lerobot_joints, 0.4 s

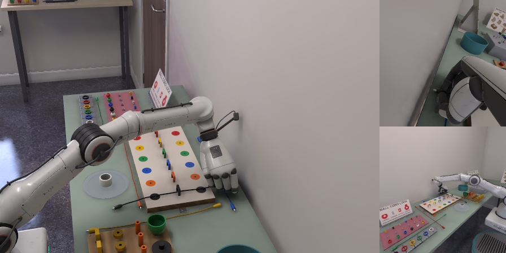R joints -23 58 42 -73 106 95, 815 148 5, 29 -3 -96, -9 -100 0, 0, tips 24 51 154, 26 79 157, 9 62 96, -14 57 86, -30 57 78. Torso joints 333. Base. Camera 307 -947 1002, 25 81 -53, 96 -28 4
{"j1.pos": -23.3, "j2.pos": 57.6, "j3.pos": 41.9, "j4.pos": -73.4, "j5.pos": 105.9, "j6.pos": 94.8, "grip.pos": 0, "thumb_x.pos": 24.3, "thumb_y.pos": 51.2, "thumb_z.pos": 154.1, "index_x.pos": 26.0, "index_y.pos": 79.1, "index_z.pos": 156.6, "middle_x.pos": 9.0, "middle_y.pos": 61.6, "middle_z.pos": 96.4, "ring_x.pos": -13.6, "ring_y.pos": 57.3, "ring_z.pos": 86.1, "little_x.pos": -29.6, "little_y.pos": 57.0, "little_z.pos": 77.9, "t1.pos": 333.1, "forward.pos": 0.0, "left.pos": 0.0, "turn_left.pos": 0.0}

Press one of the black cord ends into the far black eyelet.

{"j1.pos": -23.1, "j2.pos": 51.3, "j3.pos": 48.6, "j4.pos": -69.9, "j5.pos": 100.1, "j6.pos": 82.7, "grip.pos": 0, "thumb_x.pos": 25.4, "thumb_y.pos": 56.7, "thumb_z.pos": 152.2, "index_x.pos": 27.1, "index_y.pos": 73.9, "index_z.pos": 154.3, "middle_x.pos": 9.1, "middle_y.pos": 62.7, "middle_z.pos": 89.6, "ring_x.pos": -13.7, "ring_y.pos": 58.6, "ring_z.pos": 80.9, "little_x.pos": -30.3, "little_y.pos": 58.9, "little_z.pos": 72.7, "t1.pos": 333.1, "forward.pos": 0.0, "left.pos": 0.0, "turn_left.pos": 0.0}
